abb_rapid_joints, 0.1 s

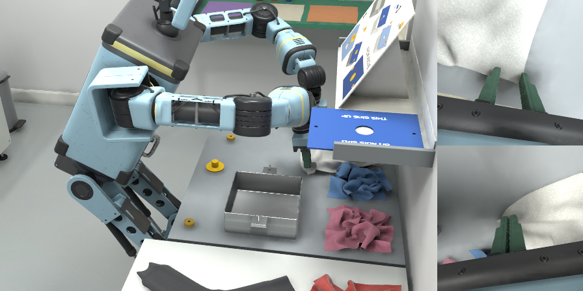R joints 124 16 -111 91 -95 70 -94, 547 -57 32, 17 -3 -98, 17 98 0, 2. L joints 122 29 -111 89 94 -70 -32, 548 152 16, 0 0 -100, -100 2 0, 31. Torso joints 385. Base. Camera 498 -1561 1041, -13 84 -53, 99 13 -2
T_ROB_R: MoveAbsJ [124.2,16.0,-111.3,90.5,-95.1,69.5,-93.8], vmax, fine, tool0;
T_ROB_R: g_MoveTo 2.0;
T_ROB_L: MoveAbsJ [122.2,28.7,-111.2,89.4,93.6,-70.3,-31.7], vmax, fine, tool0;
T_ROB_L: g_MoveTo 30.9;
Set_torso [385.3];
Set_base [0.0,0.0,0.0];

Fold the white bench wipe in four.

T_ROB_R: g_MoveTo 3.7;
T_ROB_L: MoveAbsJ [121.7,28.6,-111.3,89.0,93.4,-70.1,-32.1], vmax, fine, tool0;
Set_base [0.1,0.1,0.0];
